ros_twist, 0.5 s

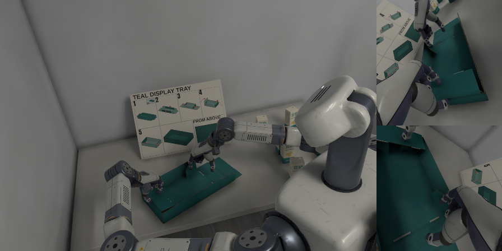R 656 -65 45, 0 1 -100, 79 62 1, 49, tips 15 3 124, 15 91 126, 6 44 74, -10 40 66, -21 39 60. L 639 175 68, 2 -3 -100, -27 96 -4, 21, tips 15 -21 124, 16 -70 123, 6 -45 63, -10 -43 56, -22 -42 51. Base. Camera -223 536 987, 70 -45 -56, -60 -80 -11

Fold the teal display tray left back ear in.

right_twist: {linear: {x: -0.043, y: -0.090, z: 0.034}, angular: {x: 0.00, y: 0.00, z: 0.00}}
right_gripper: {position: 0.049}
right_thumb: {thumb_x: 0.000, thumb_y: 0.000, thumb_z: 0.000}
right_index: {index_x: 0.000, index_y: -0.001, index_z: -0.002}
right_middle: {middle_x: 0.000, middle_y: 0.000, middle_z: 0.000}
right_ring: {ring_x: 0.000, ring_y: 0.000, ring_z: 0.000}
right_little: {little_x: 0.000, little_y: 0.000, little_z: 0.000}
left_twist: {linear: {x: 0.000, y: 0.000, z: 0.000}, angular: {x: 0.00, y: 0.00, z: 0.00}}
left_gripper: {position: 0.007}
left_thumb: {thumb_x: -0.002, thumb_y: 0.005, thumb_z: 0.000}
left_index: {index_x: -0.002, index_y: -0.005, index_z: 0.001}
left_middle: {middle_x: 0.000, middle_y: 0.000, middle_z: 0.000}
left_ring: {ring_x: 0.000, ring_y: 0.000, ring_z: 0.000}
left_little: {little_x: 0.000, little_y: 0.000, little_z: 0.000}
cmd_vel: {linear: {x: 0.000, y: 0.000}, angular: {z: 0.000}}
